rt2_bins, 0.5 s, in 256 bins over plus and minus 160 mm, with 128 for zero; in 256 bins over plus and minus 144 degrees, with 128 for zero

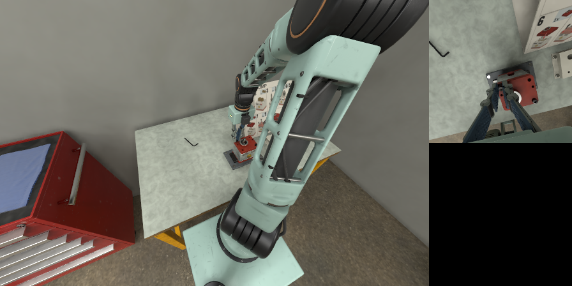R 392 -188 133, 0 1 -100, -3 -100 -1, 12. Base. Camera -9 105 661, 59 -25 -76, -39 -92 0

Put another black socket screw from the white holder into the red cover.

0 128 128 134 128 128 128 206 128 128 128
